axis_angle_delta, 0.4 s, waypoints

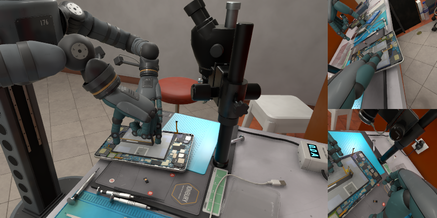R 496 -127 105, -1 -3 -100, 88 47 -3, 52, tips 16 1 125, 15 93 126, 6 44 74, -10 40 66, -21 39 60. L 402 86 18, 2 -3 -100, -38 92 -3, 21, tips 56 -104 75, 27 -143 96, 3 -136 118, -18 -144 98, -40 -123 85. Camera 709 -499 415, -33 81 -48, 92 39 2

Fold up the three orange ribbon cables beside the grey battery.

right position: 0.0 0.0 0.0; rotation: -0.97 0.07 -0.22 0.2; gripper: 5.3; thumb: 0.0 -0.2 0.0; index: 0.0 0.0 0.0; middle: 0.1 0.0 0.0; ring: 0.0 -0.1 0.0; little: 0.0 0.0 0.0
left position: -0.9 2.1 3.9; rotation: 0.79 0.48 0.38 2.1; gripper: 2.2; thumb: 0.0 0.0 0.0; index: 0.0 -0.1 0.0; middle: 0.1 -0.8 -0.6; ring: 0.0 0.1 0.0; little: 0.0 -0.1 0.0
